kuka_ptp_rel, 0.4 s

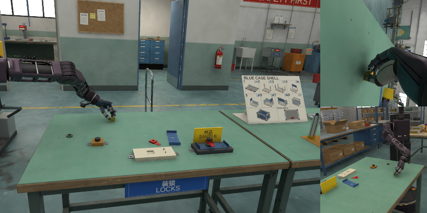R joints 87 6 -127 63 48 -71 62, 640 -117 25, 5 -67 -74, 100 7 0, 11, tips 12 28 104, 20 53 105, 5 51 105, -8 34 49, -18 33 44. Torso joints 648. Base. Camera -58 -1227 504, 66 69 -30, 73 -68 5

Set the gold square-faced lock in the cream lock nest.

PTP_REL {A1 0.87, A2 14.30, A3 9.58, A4 8.80, A5 4.22, A6 15.35, A7 1.73}
GRIP(0.0)
SET_thumb({thumb_x 1.1, thumb_y 5.0, thumb_z -2.0})
SET_index({index_x -0.8, index_y -2.8, index_z -0.5})
SET_middle({middle_x -0.7, middle_y -1.3, middle_z -0.6})
SET_ring({ring_x 0.1, ring_y 0.4, ring_z -1.0})
SET_little({little_x -0.3, little_y 0.9, little_z -0.6})
